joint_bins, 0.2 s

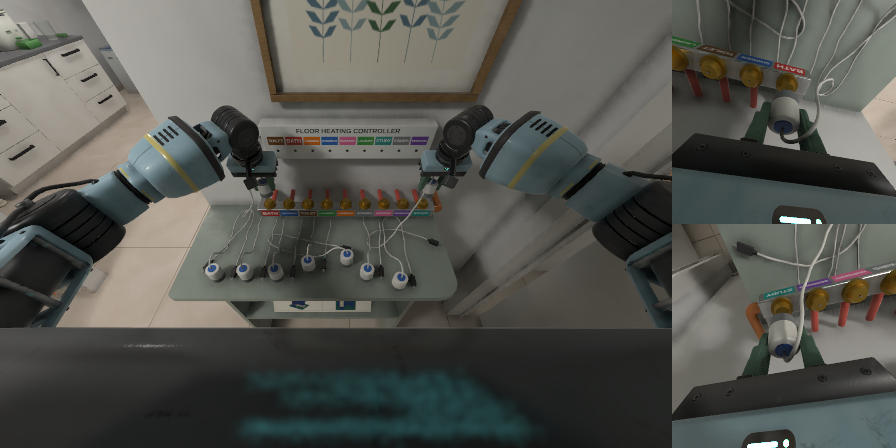R joints 88 38 -79 76 71 -79 37, 608 -272 171, 25 0 -97, 0 100 0, 36. L joints 83 30 -70 76 62 -86 42, 607 209 170, 26 0 -96, 0 100 0, 36. Torso joints 505. Base. Head 0 51. Camera 107 0 605, 63 0 -77, 0 -100 0

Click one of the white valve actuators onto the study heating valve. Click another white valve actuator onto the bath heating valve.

128 128 128 128 128 128 128 61 128 128 128 128 128 128 128 61 128 128 128 128 128 128
